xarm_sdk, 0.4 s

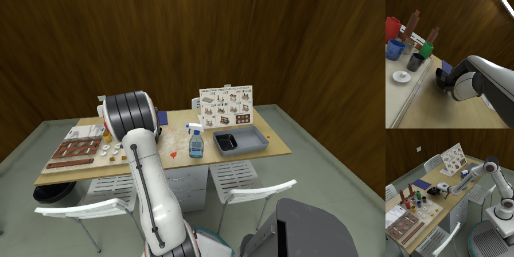R 510 -513 61, 19 -41 -89, 38 -81 45, 0, tips 22 58 176, 34 76 178, 8 76 178, -14 60 80, -31 59 73. Base. Head -68 39. Camera -27 75 754, 28 -72 -64, -93 -37 0
arm.set_servo_cartesian([510.5, -512.9, 61.3, 153.2, 0.0, 25.2])
arm.set_gripper_position(0)
arm.move_thumb(21.7, 58.2, 176.1)
arm.move_index(33.6, 76.3, 178.1)
arm.move_middle(8.3, 76.4, 177.7)
arm.move_ring(-14.3, 60.0, 79.7)
arm.move_little(-31.2, 59.2, 72.5)
base.move(0.0, 0.0, 0.0)
head.move(-68.4, 39.5)

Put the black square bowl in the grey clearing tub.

arm.set_servo_cartesian([458.9, -545.0, 116.1, 153.8, -0.5, 14.8])
arm.set_gripper_position(1)
arm.move_thumb(24.8, 86.6, 163.8)
arm.move_index(30.1, 61.0, 171.9)
arm.move_middle(7.5, 62.2, 170.4)
arm.move_ring(-14.7, 60.6, 79.1)
arm.move_little(-30.7, 59.3, 72.4)
head.move(-68.3, 39.5)
